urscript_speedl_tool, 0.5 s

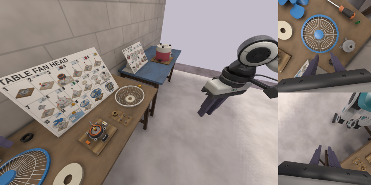R 288 340 238, 0 100 0, -98 0 -21, 28. L -586 431 129, 0 100 0, -97 0 -26, 50. Base. Camera 569, 0 68 73, 100 0 0

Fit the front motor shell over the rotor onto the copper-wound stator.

speedl(in_tool([0.000, 0.000, 0.000, 0.00, 0.00, 0.00]), a=5) # right
rq_move(199) # right
speedl(in_tool([0.005, 0.218, 0.041, 0.01, 0.00, -0.72]), a=5) # left
rq_move(155) # left
set_base([0.000, 0.000, 0.000])
